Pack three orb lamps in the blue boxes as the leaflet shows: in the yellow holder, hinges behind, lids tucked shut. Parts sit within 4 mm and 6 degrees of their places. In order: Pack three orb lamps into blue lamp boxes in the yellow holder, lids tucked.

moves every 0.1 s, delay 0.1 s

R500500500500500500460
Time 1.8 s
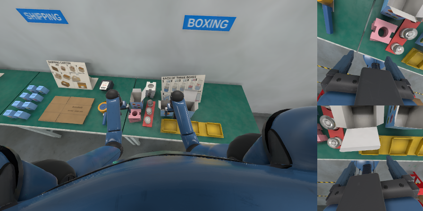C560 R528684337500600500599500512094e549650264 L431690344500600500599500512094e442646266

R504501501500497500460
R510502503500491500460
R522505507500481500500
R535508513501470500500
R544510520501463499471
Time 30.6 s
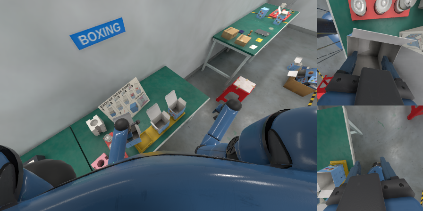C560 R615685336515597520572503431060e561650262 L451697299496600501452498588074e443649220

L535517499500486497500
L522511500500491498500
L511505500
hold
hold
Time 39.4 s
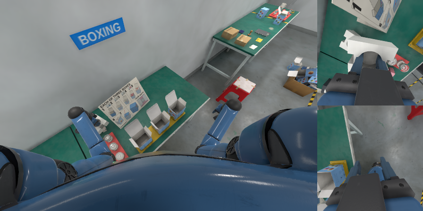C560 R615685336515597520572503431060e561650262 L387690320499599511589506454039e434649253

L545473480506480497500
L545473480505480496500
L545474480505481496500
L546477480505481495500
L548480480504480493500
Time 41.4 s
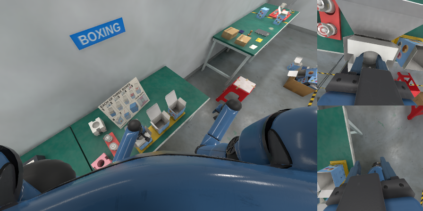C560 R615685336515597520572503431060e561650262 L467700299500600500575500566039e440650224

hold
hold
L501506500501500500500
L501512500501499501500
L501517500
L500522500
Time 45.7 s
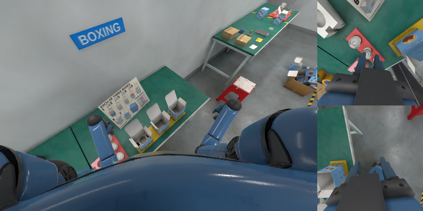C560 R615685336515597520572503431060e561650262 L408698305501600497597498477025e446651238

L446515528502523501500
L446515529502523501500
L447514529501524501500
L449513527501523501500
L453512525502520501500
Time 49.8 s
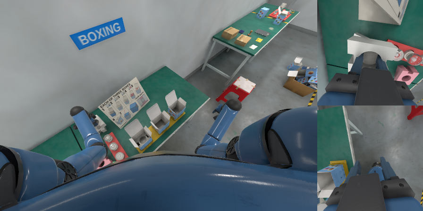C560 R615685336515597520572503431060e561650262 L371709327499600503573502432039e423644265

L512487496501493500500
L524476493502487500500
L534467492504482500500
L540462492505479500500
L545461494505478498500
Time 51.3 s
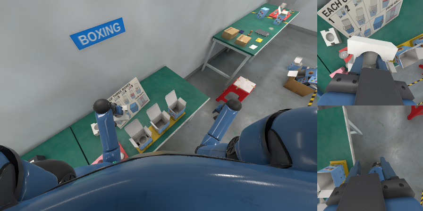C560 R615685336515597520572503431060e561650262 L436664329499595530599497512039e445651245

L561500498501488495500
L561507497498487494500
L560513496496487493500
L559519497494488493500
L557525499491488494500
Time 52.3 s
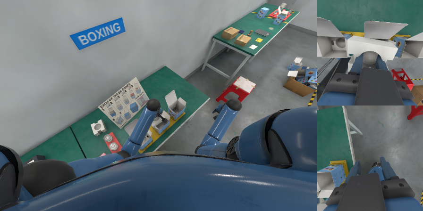C560 R615685336515597520572503431060e561650262 L497683329502599510580492559039e457648258

L516535508494495501500
L508523504497497501500
L503511501
L501503500
hold
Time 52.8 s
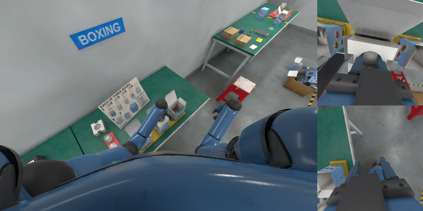C560 R615685336515597520572503431060e561650262 L505699332500600500575500567040e462645265

hold
hold
L499506501
L499512501
L499517501
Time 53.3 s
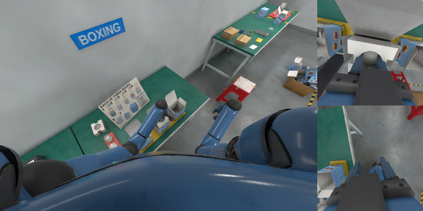C560 R615685336515597520572503431060e561650262 L505701333500600500575500566040e462645265

L500522500
L500532500
L500540500
L500545500500500500500
L500544500
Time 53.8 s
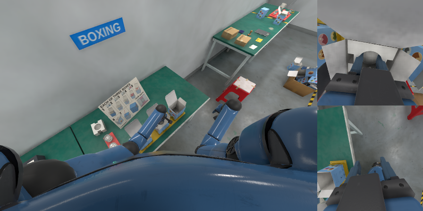C560 R615685336515597520572503431060e561650262 L505719333500600500575500566040e463645266

L500537500
L500529500
L501521500
L500514500500500500490
L500508499500500500490
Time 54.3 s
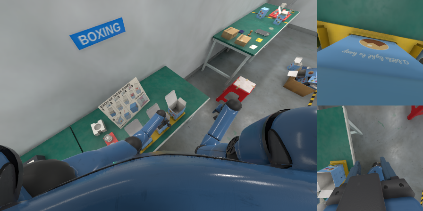C560 R615685336515597520572503431060e561650262 L505736333500600500575500566040e467642272

L500503500501500500490
hold
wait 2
L500499500500500500497
hold
hold
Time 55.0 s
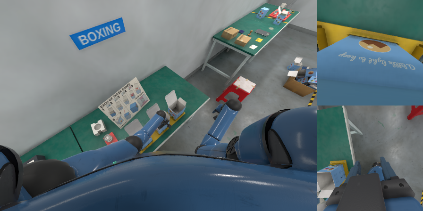C560 R615685336515597520572503431060e561650262 L505737333500600500575500566030e467641273

hold
L500493500
L500484500
L500470500
L500459499
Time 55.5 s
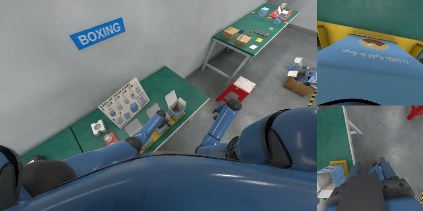C560 R615685336515597520572503431060e561650262 L505734333500600500575500566027e466642271

L500452499
L499450500499500500497
L495450500499502500500
L489451499500504499500
L478456498501507499500
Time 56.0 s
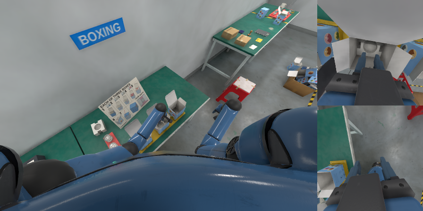C560 R615685336515597520572503431060e561650262 L504708333500600500576499566027e462645265

L467460498502511498500
L459464498503513497500
L455468500504514497500
L453472504504514498500
L452476508504513499500
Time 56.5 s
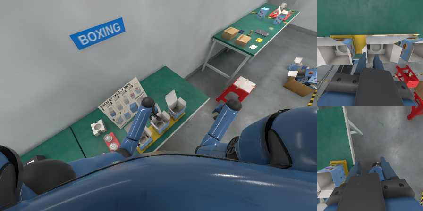C560 R615685336515597520572503431060e561650262 L486686332506600506587492549024e453649258

L454481512504511500500
L458486515504510500500
L469491512503507500500
L480495508503504500500
L490498504
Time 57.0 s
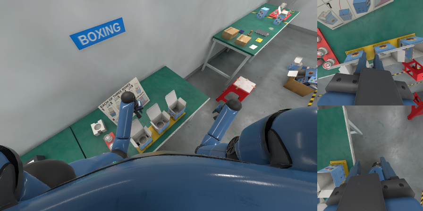C560 R615685336515597520572503431060e561650262 L464677338510599511595487530024e448649258

hold
hold
hold
B500499500
B504493506
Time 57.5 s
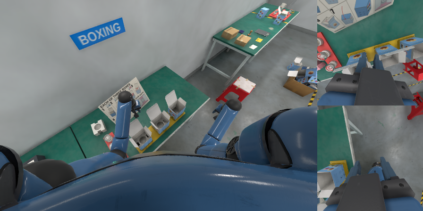C560 R615685336515597520572503431060e561650262 L461677339510599513595487528024e448649258

B512481516
B519468526
B525459534
B528454538
B528454537
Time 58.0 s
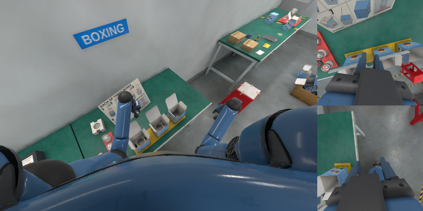C560 R616684336515597521572503431060e562650264 L462676340510599513595486528024e449649259

B525459534
B519469527
B511482517
B504494507
hold
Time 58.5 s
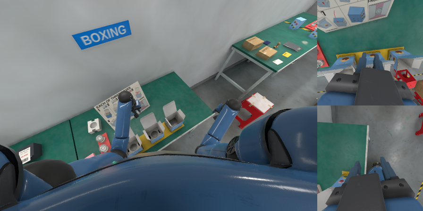C560 R615685335514597520572503431060e559650261 L460677338510599512595487528024e446649256

hold
hold
hold
hold
hold
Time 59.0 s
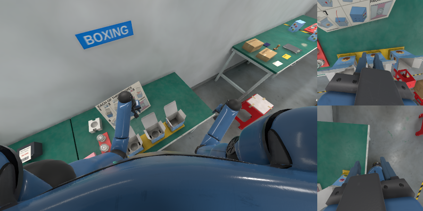C560 R615684336515597520572503431060e561650263 L461677339510599513595487528024e448649259

hold
hold
hold
R500501500 L500501500
R501506500e500506500 L501506501e500506500
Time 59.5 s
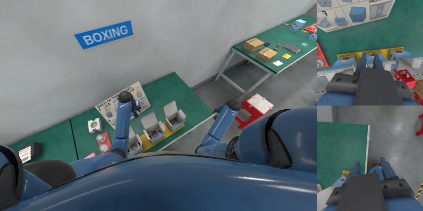C560 R616684336515597520572503431060e561650263 L461677339510599513595487528024e448649258

R501514500e500514500 L501514500e500514500
R500521500e500520500 L500520500e500520499
R499525500e499521499 L500524500e500521499
R499524500e499521499 L499525500e500521498
R500521500e500520500 L499521500e500520499
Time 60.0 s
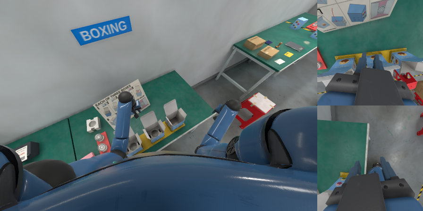C560 R615686336515597520572503431060e560650262 L461678339510599513595487528024e447649257

R500519500e500520500 L500519500e500520500
R501518500e500520500 L501518500e500520500
R500515500e501520501 L501515500e500520502
R500507500e501514502 L500507500e500514502
R500501500
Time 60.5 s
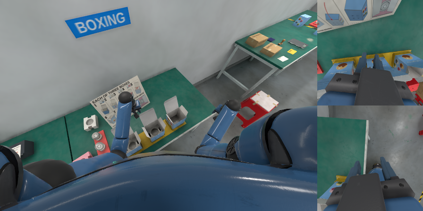C560 R615686336515597520572503431060e560650262 L461677339510599513595487528024e448649258

hold
hold
hold
L493501499500502501500
L484501498501506501500
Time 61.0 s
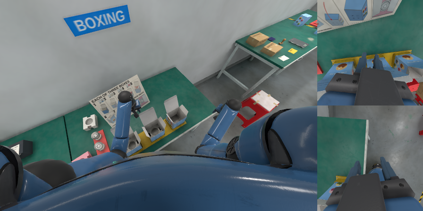C560 R615684336515597520572503431060e561650263 L461676339510599513595487528024e448649258

L470501497502511502500
L457501496503515504500
L449502494502517505500
L445503492501519505500
L444506491500520505500
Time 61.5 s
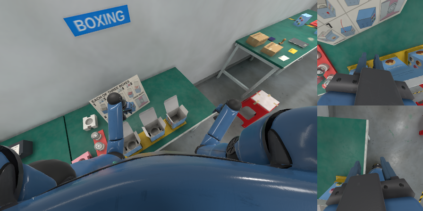C560 R615684336515597520572503431060e561650262 L443677337508599514599491506024e444649255

L445508490499519505500
L446510489499519505500
L446511488498520505500
L445512487497520505500
L445512488497520504500
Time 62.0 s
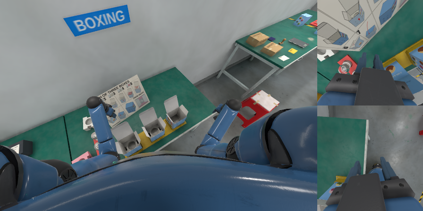C560 R615685336515597520572503431060e561650262 L415681332505599511596498472024e438649255

L445513491497520504500
L446515494498520504500
L447516499498521503500
L447518504498522502500
L447520509498522502500
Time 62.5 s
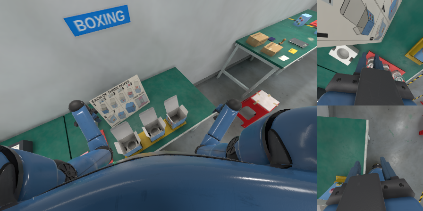C560 R615684336515597520572503431060e561650262 L383690327502600505576501435024e428646262

L449520511498522502500
L453519511498521502500
L457517511499519502500
L469511508500514502500
L481506505500509501500
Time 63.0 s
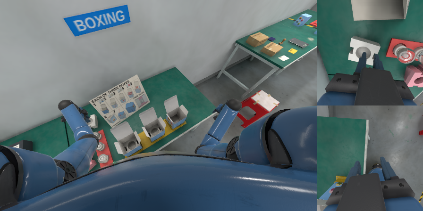C560 R615684336515597520572503431060e561650262 L356701332501600500544500410024e411635275

L492503503
L498500501500501501500
hold
hold
L500500501
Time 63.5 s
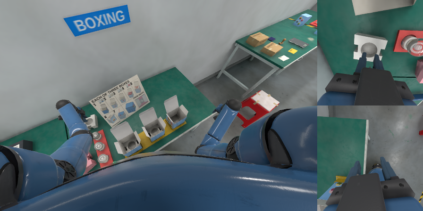C560 R615685336515597520572503431060e561650262 L351703334500600500536500407024e406632278

hold
hold
hold
L499504500
L498511501
L498520501
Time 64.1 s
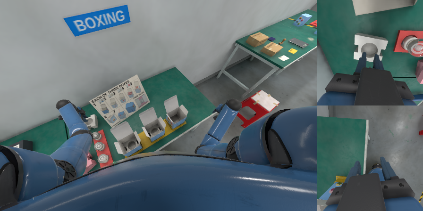C560 R615685336515597520572503431060e561650262 L351703334500600500536500407024e406632278

L499527501
L499526500
L499522500
L499516501
L500511500500500500517
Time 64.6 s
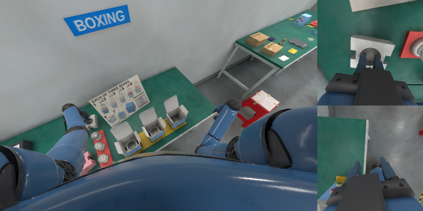C560 R615685336515597520572503431060e561650262 L350716334500600500536500407024e402626282

L501506500
L500502500
hold
hold
hold
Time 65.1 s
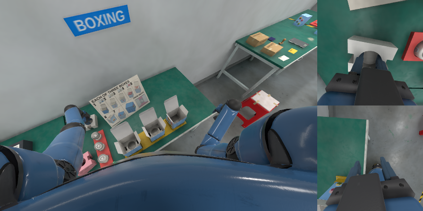C560 R615685336515597520572503431060e561650262 L350719335500600500536500407038e399623285

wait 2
L500492500500499500506
L501482499
L505474497501498501500
L509470495502496501500
L511471494502495501500
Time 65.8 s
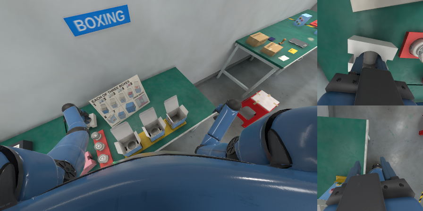C560 R615684336515597520572503431060e561650262 L351713334500600500538500408039e405630279

L510477494502495500500
L507485495501496500500
hold
hold
hold
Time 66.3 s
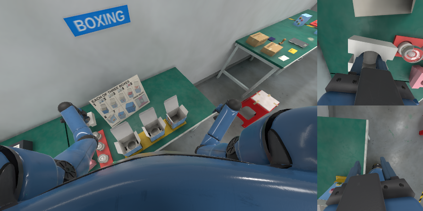C560 R615685336515597520572503431060e561650262 L355702332498600503545504411039e412637273

hold
hold
L504492497501497500500
L510484494502494501500
L519474489504490501500
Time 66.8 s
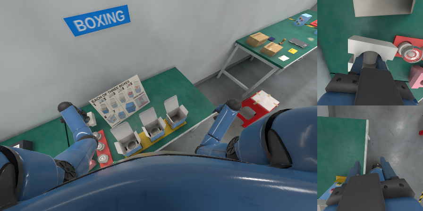C560 R615685336515597520572503431060e561650262 L355701331498600504547504412039e412638272

L527464485506486501500
L534459481507483500500
L539459480508481499500
L542461482509481497500
L545463487510481496500
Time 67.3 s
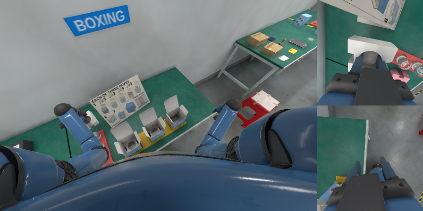C560 R615685336515597520572503431060e561650262 L371682323494599515569514429039e427647259

L549467497511483494500
L553470506511485493500
L554472513511487492500
L555474518510488490500
L555475519509489489500
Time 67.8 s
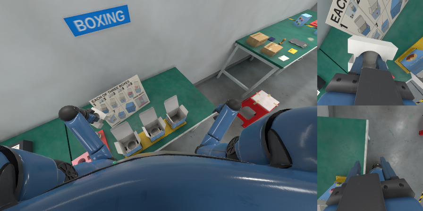C560 R615685336515597520572503431060e561650262 L398663322497594533588518457039e439650247

L555475519508490489500
L556477516507490489500
L558478513506491489500
L560482507504492489500
L561487501502493490500
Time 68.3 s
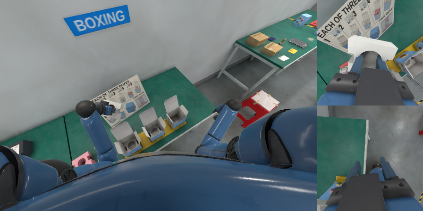C560 R615685336515597520572503431060e561650262 L429650331506588547597505478039e443651246

L562490497501493491500
L562492495500493492500
L562494494500493492500
L562494495500492493500
L561495495500492494500
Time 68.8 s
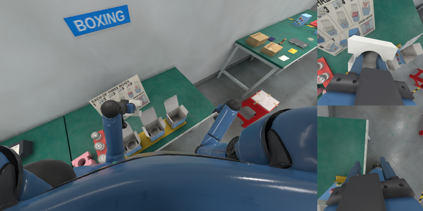C560 R615685336515597520572503431060e561650262 L462645330512586550599490492040e446651244

L562497497499492494500
L562503500497491493500
L562510502495490493500
L560515504492490494500
L559519506489490494500
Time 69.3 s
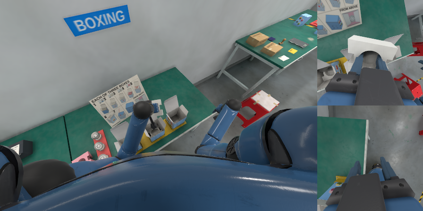C560 R615685336515597520572503431060e561650262 L495646328513587548597480511040e455649252

L557523508485490494500
L555528509482489495500
L551532509480488498500
L546535509479488502500
L536540511481490505500
